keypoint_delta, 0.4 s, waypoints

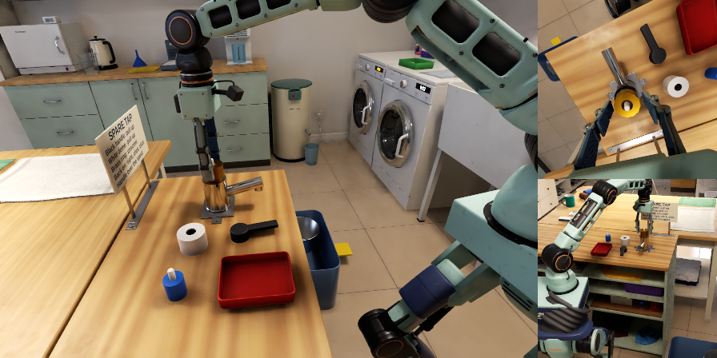R -147 302 599, 1 100 -1, -6 -1 -100, 65. Base. Camera 1206, -2 50 86, 100 4 0

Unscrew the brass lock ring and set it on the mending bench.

R499500499564500468439502535 B500500500
